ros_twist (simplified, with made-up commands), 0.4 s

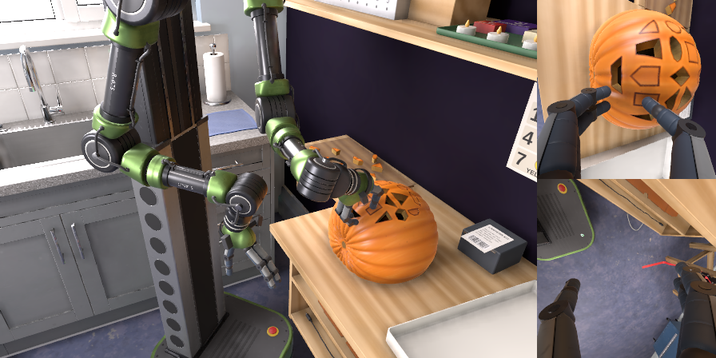R 257 -205 67, 30 -6 -95, 94 -14 31, 126, tips 0 -75 146, 12 74 147, -12 74 147. L 467 8 186, 11 50 -86, 64 63 45, 43, tips 0 30 146, 12 -29 147, -12 -30 147. Base. Camera 626 -830 778, -39 76 -52, 90 45 -1

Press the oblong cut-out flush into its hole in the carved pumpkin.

right_twist: {linear: {x: -0.001, y: 0.000, z: 0.000}, angular: {x: 0.00, y: 0.00, z: 0.00}}
right_gripper: {position: 0.126}
right_thumb: {thumb_x: 0.000, thumb_y: 0.000, thumb_z: 0.000}
right_index: {index_x: 0.000, index_y: 0.000, index_z: 0.000}
right_middle: {middle_x: 0.000, middle_y: 0.000, middle_z: 0.000}
left_twist: {linear: {x: 0.000, y: 0.004, z: -0.007}, angular: {x: 0.00, y: 0.00, z: 0.00}}
left_gripper: {position: 0.043}
left_thumb: {thumb_x: 0.000, thumb_y: 0.000, thumb_z: 0.000}
left_index: {index_x: 0.000, index_y: 0.000, index_z: 0.000}
left_middle: {middle_x: 0.000, middle_y: 0.000, middle_z: 0.000}
cmd_vel: {linear: {x: 0.000, y: 0.000}, angular: {z: 0.000}}
